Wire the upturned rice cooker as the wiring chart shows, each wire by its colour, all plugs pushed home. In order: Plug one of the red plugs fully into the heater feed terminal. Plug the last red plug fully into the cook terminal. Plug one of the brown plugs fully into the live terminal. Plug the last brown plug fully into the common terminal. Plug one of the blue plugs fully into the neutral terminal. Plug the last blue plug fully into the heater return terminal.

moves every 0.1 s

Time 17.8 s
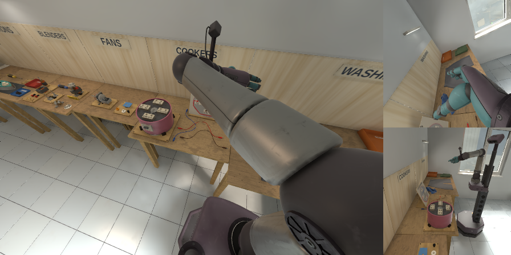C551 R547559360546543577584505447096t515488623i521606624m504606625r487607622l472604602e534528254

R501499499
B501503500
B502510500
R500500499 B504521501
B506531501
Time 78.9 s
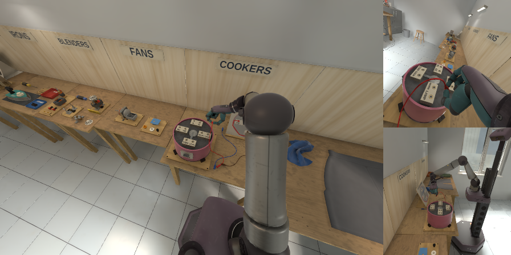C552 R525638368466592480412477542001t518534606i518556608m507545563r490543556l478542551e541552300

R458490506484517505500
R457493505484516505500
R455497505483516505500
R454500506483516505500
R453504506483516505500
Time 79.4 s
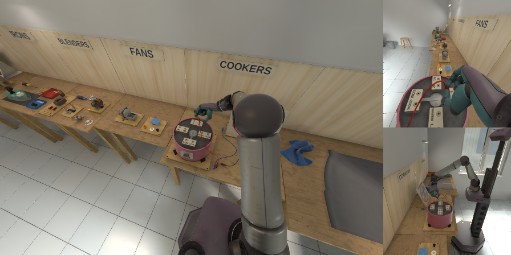C552 R506635370454583468426485566001t518534606i518556608m507545563r490543556l478542551e534552298

R452508506484515505500
R451512506484515506500
R450516506484514505500
R455520505486513505500
R463524504488511504500t499505498
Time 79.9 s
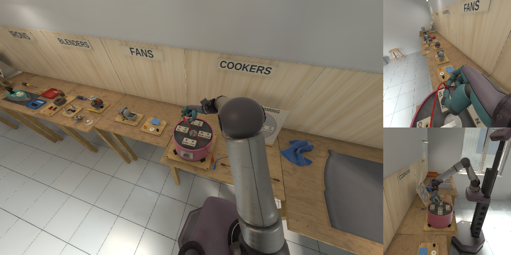C552 R486640373441571460442498581001t518534606i518556608m507545563r490543556l478542551e527555300

R474525502491508503500
R487522501493506502500
R494515500
R499508499498502501500
hold
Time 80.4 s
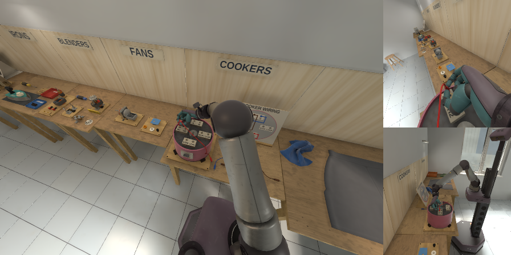C552 R479648373436565459449504586001t517534606i518556608m507545563r490543556l478542551e524560303

hold
hold
hold
hold
hold
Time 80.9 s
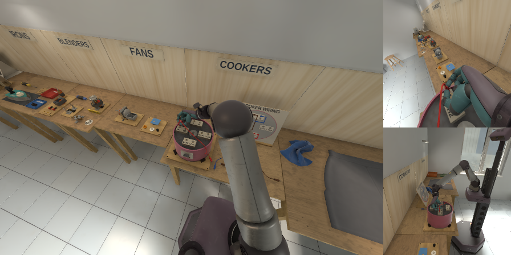C552 R479648373436565459449504586001t516534606i518556608m507545563r490543556l478542551e524560304

R501499498
hold
hold
hold
hold
R501501499501500499500
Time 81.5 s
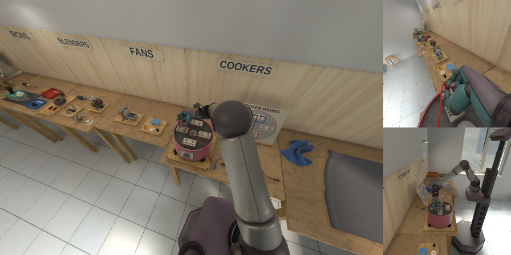C552 R479648373436565459449504586001t516534606i518556608m507545563r490543556l478542551e525560304

R501504499501500498500
R501505499
R500506498
R500505498
R500504498
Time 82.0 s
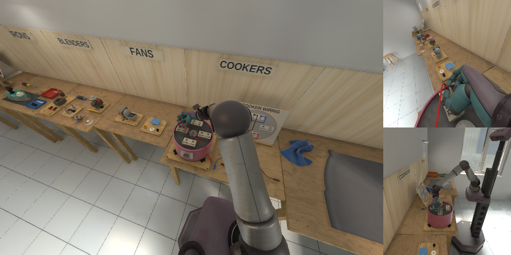C552 R479651373437566459449504586001t516534606i518556608m507545563r490543556l478542551e524561304

R500503499
R501502499
hold
hold
Rt502507497i502491495
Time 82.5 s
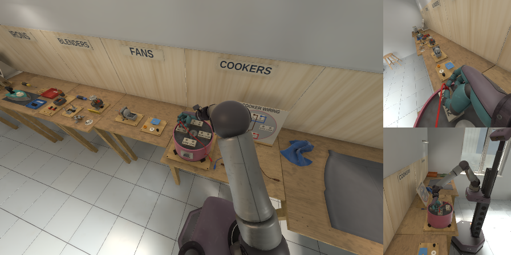C552 R479651373437566459449504586001t516534606i518556608m507545563r490543556l478542551e524561304

Rt502508496i502490494
R500500498t502510495i503489492
Rt501505497i501493495
Rt501507497i502492495
Rt501508496i502490494
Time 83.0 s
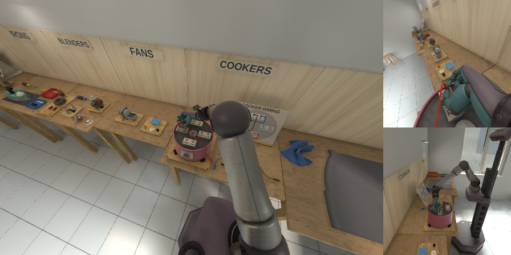C552 R479652373437566459449504586001t517534606i519556608m507545563r490543556l478542551e524561304

Rt501510495i502489493
Rt501511494i502488492
Rt502513493i503486491
R501501499
R500502499t501508496i500491494
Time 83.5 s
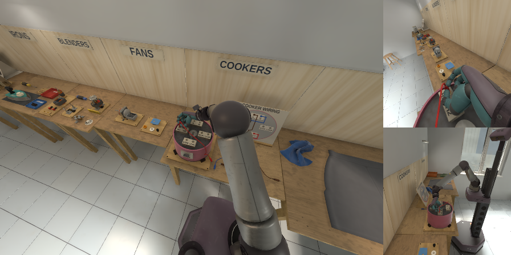C552 R479652373437566459449504586001t517534606i519556608m507545563r490543556l478542551e524562305

R500504499t501505498i500493496
R501505498t501507497i501492495
R501506498t500508496i501490494
R501505498t501510495i503489493
R501505498t501511494i503487492
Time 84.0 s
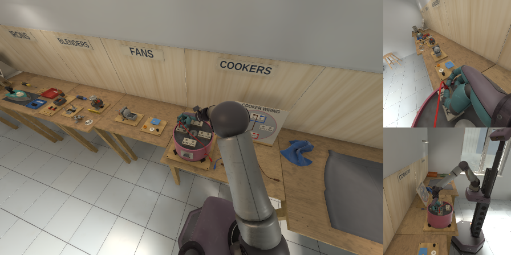C552 R479654373437566459449505586000t518534606i523555608m507545563r490543556l478542551e524563305

Rt501513494i501486491
Ri497488492
R500502499
Rt502513493
hold
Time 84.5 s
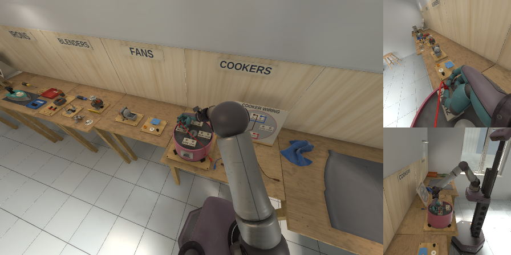C552 R479654374437566459449504586001t517534606i520556608m507545563r490543556l478542551e524563306

hold
hold
hold
hold
hold
Rt501510495i501489493
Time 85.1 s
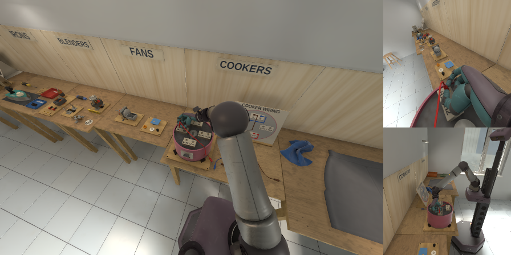C552 R479655373437566459449504586001t517534606i520556608m507545563r490543556l478542551e524563306

R500499498t500503498i500496498
Rt500499500i500501500
Rt500496501i499503500
R500499499t500495501i499504500
Rt500497500
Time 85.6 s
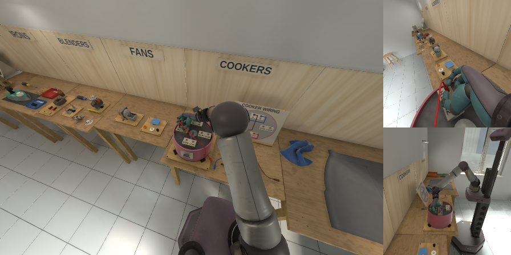C552 R479655373437566459449505586007t517530607i520559608m507545563r490543556l478542551e524563306

Rt500501500i499503500m500499502r500499502l500499501
Ri499502500m500499506r500498504l501498503
Rr500497505l501498506
Rm500500506r500499506l500500504
R500498499m499500506l500500502
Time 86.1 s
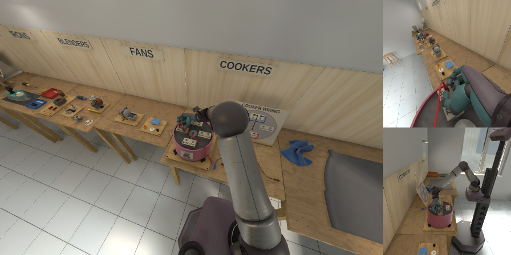C552 R479654373437566459449505586006t517532607i518561608m507544569r490540562l478540556e524563306

Rr500501503l500500502
Rr500500502
hold
Rl501500501
R501497498
R501493497
R501491497
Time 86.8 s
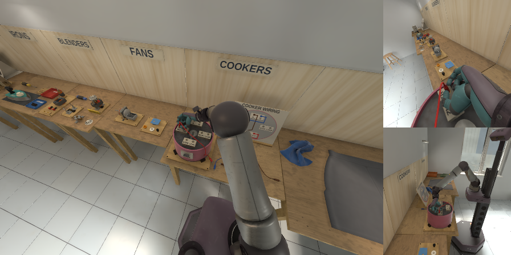C552 R479654373437566459449504586006t517532607i518562608m506544573r490541565l479540558e524563305

hold
R500496498r500500501l500499501
Rm500500501
hold
hold
Rt500505500i500495500
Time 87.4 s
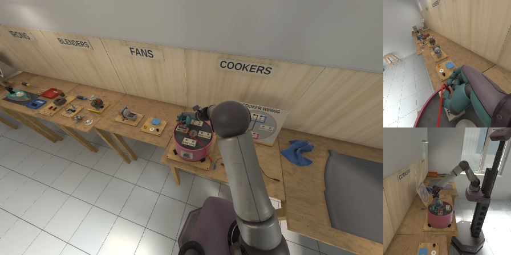C552 R479652373437566459449504586005t517532607i518562608m506543574r490541566l479539559e524562304

hold
R500499498i500494500
Rt500498499i500499499
Rt501505496i501493495m500500499r500500499l500501499
Rt502513492i503486491m500500497r500500497l500501498
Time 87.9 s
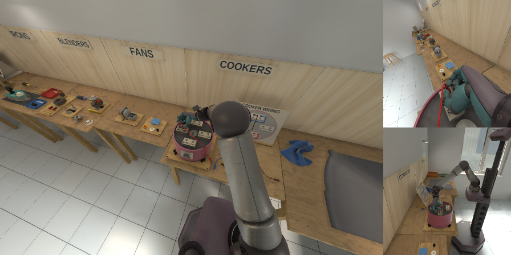C552 R479652373437566459449505586001t517535606i518557608m506543573r490541565l479539559e524561304

Rt503519488i504482488l501500497
Rt503518489m500500497r500500497l501501497
Rt503519489i504481488m500500497r500500497
Rm500500497l500500498
Ri504481487m500500497r500500497l500500498
Rt503519488m500500497l500500498
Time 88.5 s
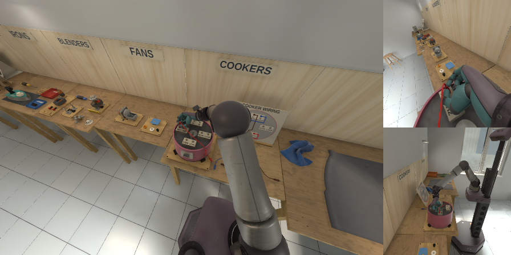C552 R479652373437566459449504586000t517536606i519557608m506544568r490540560l479540554e524561304

hold
Rm500500497r500501497l500501498
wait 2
R500500498m500501498r499501499l500501499
R501502499
R501504499
